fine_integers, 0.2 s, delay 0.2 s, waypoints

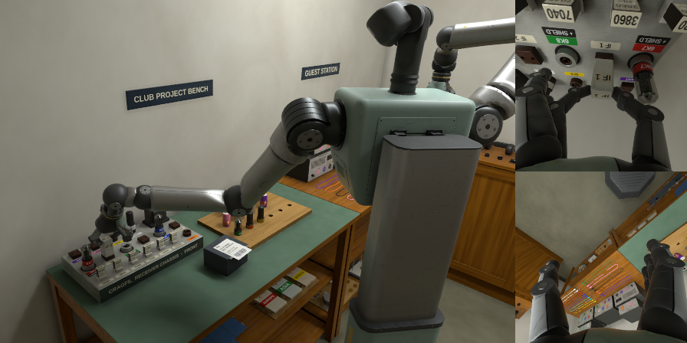R 416 -337 501, 0 0 -100, 0 100 0, 126, tips 0 -75 145, 23 74 147, 0 74 147, -23 74 147. L 296 819 132, 40 30 -87, -65 76 -3, 25, tips 0 23 143, 23 -78 145, 0 -20 145, -23 -84 143. Base. Camera -843 501 845, 91 -15 -38, -14 -99 4
41576,-33728,50119,-6,-31399,0,12610,0,-7530,14509,2303,7363,14674,0,7363,14674,-2303,7363,14674,29583,81862,13160,-9174,24687,2015,2526,0,2307,14321,2303,-7782,14480,0,-1989,14540,-2303,-8387,14319,0,0,0

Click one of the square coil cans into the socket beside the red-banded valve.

41614,-33831,50036,-5,-31407,-17,12610,0,-7529,14510,2303,7360,14675,0,7360,14675,-2303,7361,14675,29580,81887,13510,-9308,24631,1999,1367,0,2383,14303,2303,-7781,14478,0,-2028,14470,-2303,-8405,14262,8,-16,-7
